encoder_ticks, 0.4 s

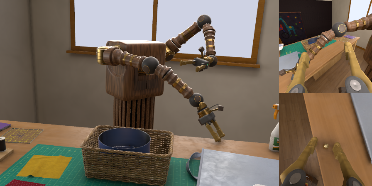R joints 92 -15 22 40 121 17 42, 701 27 886, 61 20 -77, 31 -95 0, 46. L joints 145 28 9 120 72 -63 39, 416 84 1191, 9 -99 -7, -98 -10 18, 100. Torso joints 454. Camera 1472 -1055 1414, -77 58 -25, 59 80 3
3094,1872,2297,2504,3428,2245,2522,46,3699,2368,2147,3417,2862,1327,2495,100,454

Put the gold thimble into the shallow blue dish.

3088,1873,2295,2499,3426,2242,2522,46,3699,2368,2147,3417,2862,1327,2495,100,454
